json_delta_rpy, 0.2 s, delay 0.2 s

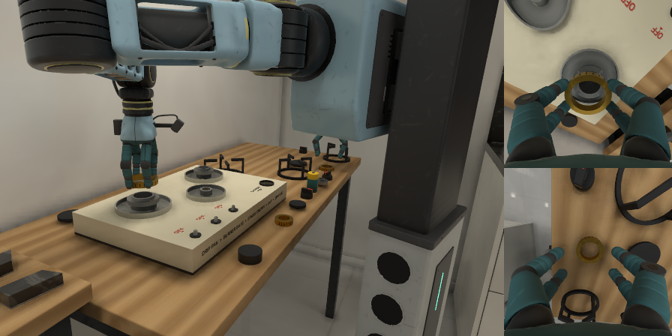R 359 -454 66, 0 0 -100, 89 46 0, 65, tips 19 -41 131, 19 40 131, -19 40 131, -19 -40 131. L 371 298 126, 0 0 -100, -76 65 0, 51, tips 19 33 130, 19 -34 131, -19 -34 131, -19 34 131. Base. Camera -288 666 361, 65 -71 -28, -73 -68 3

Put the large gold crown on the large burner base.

{"left": {"position": {"x": 0.0, "y": 0.6, "z": -0.1}, "grip": 0.32}}
